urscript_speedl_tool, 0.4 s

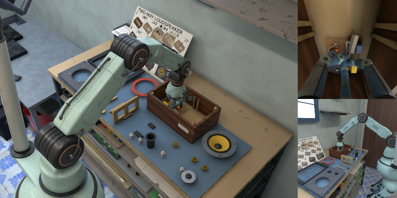R 121 1061 1048, -4 100 1, -97 -4 -24, 1, tips 0 -7 143, -7 7 138, -7 -6 141. Base. Camera 1115, 0 70 72, 100 0 0

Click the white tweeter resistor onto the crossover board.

speedl(in_tool([0.000, 0.000, -0.018, 0.00, 0.00, 0.00]), a=5)
rq_move(255)
set_thumb([0.000, -0.044, 0.041])
set_index([0.052, 0.032, 0.058])
set_middle([-0.061, 0.036, 0.065])
set_base([0.000, 0.000, 0.000])
